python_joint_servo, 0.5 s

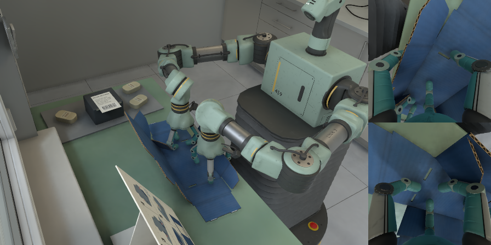R joints 80 33 -76 107 -134 118 129, 473 -115 11, 0 8 -100, 10 99 8, 38, tips 0 -27 132, 22 14 133, -23 14 132. L joints 87 19 -84 99 -125 118 95, 448 39 20, -11 0 -99, 58 81 -7, 94, tips 0 54 146, 48 -28 146, -47 -28 147. Torso joints 181. Base. Camera 955 639 839, -43 -65 -63, -85 52 4
right.servo_j([1.401, 0.568, -1.324, 1.867, -2.342, 2.064, 2.248])
right.gripper.move(0.038)
right.move_thumb(0.000, -0.027, 0.132)
right.move_index(0.022, 0.014, 0.133)
right.move_middle(-0.023, 0.014, 0.132)
left.servo_j([1.526, 0.327, -1.474, 1.729, -2.187, 2.068, 1.656])
left.gripper.move(0.094)
left.move_thumb(0.000, 0.054, 0.146)
left.move_index(0.048, -0.028, 0.146)
left.move_middle(-0.047, -0.028, 0.147)
torso.move(0.181)
base.move(0.000, 0.000, 0.000)

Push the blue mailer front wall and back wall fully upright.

right.servo_j([1.345, 0.914, -1.234, 1.928, -2.213, 1.975, 2.019])
right.move_index(0.023, 0.013, 0.133)
left.servo_j([1.509, 0.323, -1.487, 1.703, -2.182, 2.064, 1.640])
left.gripper.move(0.096)
left.move_thumb(0.000, 0.053, 0.147)
left.move_index(0.048, -0.027, 0.147)
left.move_middle(-0.054, -0.024, 0.148)
